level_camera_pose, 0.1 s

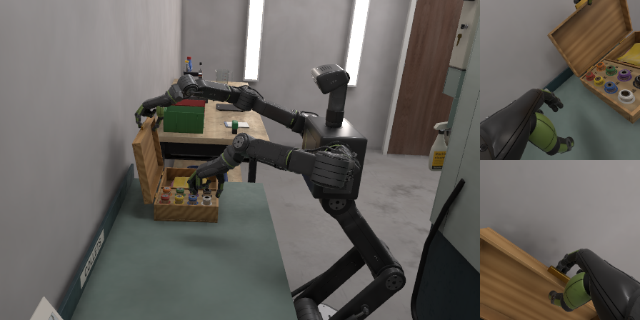R -325 483 1611, -25 97 -2, -97 -25 -4, 38, tips 15 21 124, 23 74 126, 7 74 126, -10 41 66, -21 39 60. L -71 603 1301, -7 99 8, 99 8 -12, 60, tips 15 -9 124, 23 -84 125, 6 -84 125, -10 -40 66, -22 -40 59. Base. Camera 792, 2 35 94, 100 -7 0
R419621653475597498403475496038t500500500i500500500m500500500r500500500l500500500 L482651575493599508599508488060t500500500i500500500m500500500r500500500l500500500 B500500500

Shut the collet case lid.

R421620653479598499402479496038
